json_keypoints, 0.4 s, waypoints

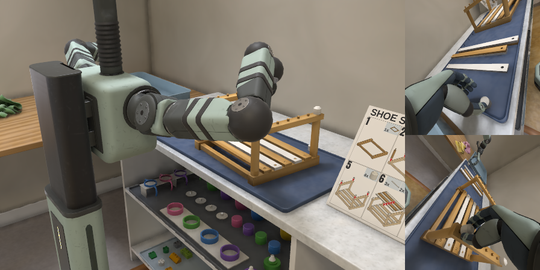R 370 -254 216, 16 -1 -99, 34 94 4, 17, tips 13 24 104, 17 54 106, 3 52 105, -11 47 102. L 379 548 66, -16 -22 -96, -81 58 0, 38, tips 13 -14 104, 18 -65 105, 3 -65 105, -10 -65 102. Base. Camera -428 -1072 634, 55 75 -38, 80 -60 -2
{"right": {"points": [351.5, -252.3, 334.2, 364.3, -271.2, 215.0, 376.7, -236.9, 216.5], "thumb": [13.0, 24.1, 104.1], "index": [17.5, 53.9, 105.8], "middle": [2.7, 52.5, 105.4], "ring": [-10.7, 47.0, 102.4]}, "left": {"points": [398.0, 573.8, 181.3, 355.8, 564.4, 65.7, 402.7, 530.6, 65.7], "thumb": [12.8, -14.4, 104.4], "index": [17.8, -64.6, 105.5], "middle": [3.3, -64.9, 105.0], "ring": [-10.2, -64.6, 101.8]}, "base": [0.0, 0.0, 0.000]}

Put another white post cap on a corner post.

{"right": {"points": [354.1, -251.5, 330.7, 367.9, -264.3, 211.6, 375.4, -243.6, 212.3], "thumb": [13.9, 34.0, 101.0], "index": [17.7, 46.0, 103.5], "middle": [3.0, 49.9, 104.1], "ring": [-10.7, 47.6, 102.4]}, "left": {"points": [398.2, 574.0, 181.0, 355.8, 564.8, 65.4, 403.0, 530.7, 65.4], "thumb": [12.9, -14.2, 104.4], "index": [17.7, -65.0, 105.5], "ring": [-10.1, -64.8, 101.9]}}
